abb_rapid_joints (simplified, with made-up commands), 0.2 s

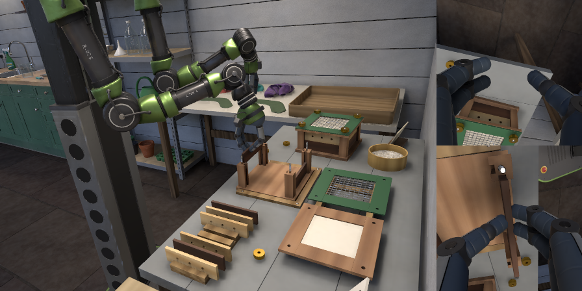R joints -34 7 97 -24 -82 -132, 473 9 127, -12 4 -99, -96 25 13, 1, tips 0 -9 144, 12 9 146, -12 10 146. L joints 19 -4 121 -37 -97 -125, 404 399 203, 0 0 -100, 8 100 0, 41, tips 0 30 145, 12 -29 146, -12 -29 146. Torso joints 788. Base. Camera 715 -913 565, -32 86 -40, 95 31 -10
T_ROB_R: MoveAbsJ [-34.2,6.8,97.1,-24.0,-81.6,-132.2], v10, fine, tool0;
T_ROB_R: g_MoveTo 1.3;
T_ROB_R: Set_thumb [0.0,-9.2,144.0];
T_ROB_R: Set_index [11.5,8.9,146.3];
T_ROB_R: Set_middle [-11.5,9.5,145.9];
T_ROB_L: MoveAbsJ [18.6,-3.7,121.1,-36.5,-97.4,-124.5], v10, fine, tool0;
T_ROB_L: g_MoveTo 41.2;
T_ROB_L: Set_thumb [0.0,29.7,145.3];
T_ROB_L: Set_index [11.5,-28.5,146.4];
T_ROB_L: Set_middle [-11.5,-28.6,146.3];
Set_torso [788.4];
Set_base [0.0,0.0,0.0];

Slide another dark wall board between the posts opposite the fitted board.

T_ROB_R: MoveAbsJ [-34.1,6.9,97.1,-24.0,-81.5,-132.2], v10, fine, tool0;
T_ROB_R: g_MoveTo 0.0;
T_ROB_R: Set_thumb [0.0,16.8,129.0];
T_ROB_R: Set_index [11.5,-15.9,132.4];
T_ROB_R: Set_middle [-11.5,-14.4,132.9];
T_ROB_L: Set_thumb [0.0,29.8,145.3];
T_ROB_L: Set_index [11.5,-28.6,146.3];
T_ROB_L: Set_middle [-11.5,-28.8,146.2];
